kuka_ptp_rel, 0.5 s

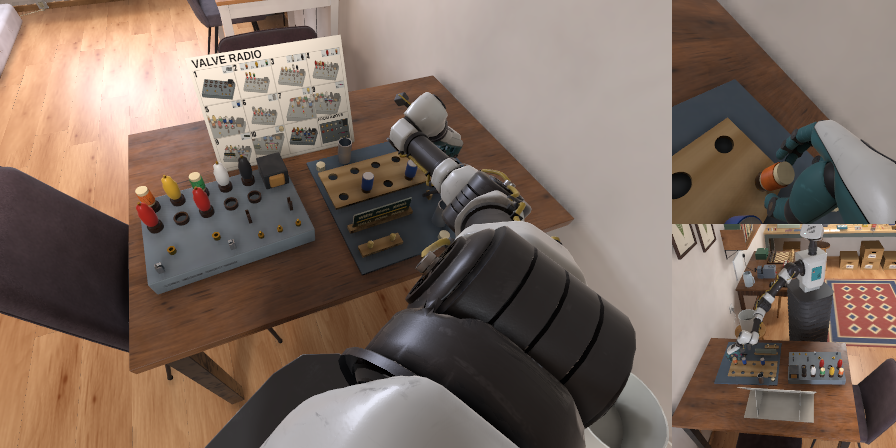R joints 12 54 53 16 -71 86, 293 -771 67, 0 0 -100, -27 -96 0, 42, tips 15 18 124, 23 76 126, 7 75 126, -10 40 66, -22 39 60. Torso joints 356. Base. Head -49 53. Camera 54 -63 698, 38 -45 -81, -75 -66 2

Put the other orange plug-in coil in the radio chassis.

GRIP(23.4)
SET_thumb({thumb_x 0.0, thumb_y 7.7, thumb_z 0.8})
SET_index({index_x -0.4, index_y -12.1, index_z 0.4})
SET_middle({middle_x 0.0, middle_y -10.8, middle_z -0.1})
